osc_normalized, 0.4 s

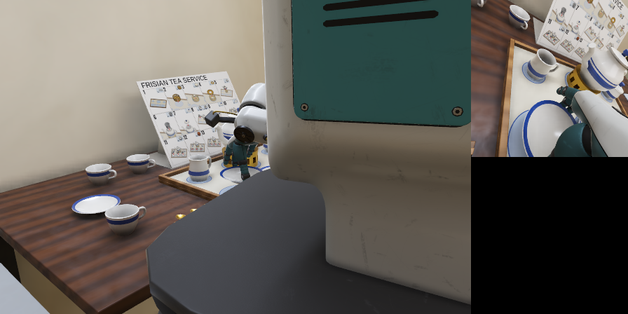R 430 -471 63, 0 0 -100, 76 -65 0, 96, tips 13 -2 125, 25 133 108, 4 118 123, -13 116 119, -35 118 91. Base. Camera -53 308 396, 51 -81 -30, -85 -53 -2

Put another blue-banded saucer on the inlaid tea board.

[-0.005, -0.002, -0.071, 0.000, 0.000, 0.000, -1.00, 0.000, 0.000, 0.000, 0.000, 0.000, 0.000, 0.000, 0.000, 0.000, 0.000, 0.000, 0.000, 0.000, 0.000, 0.000, 0.000, 0.000, 0.000]
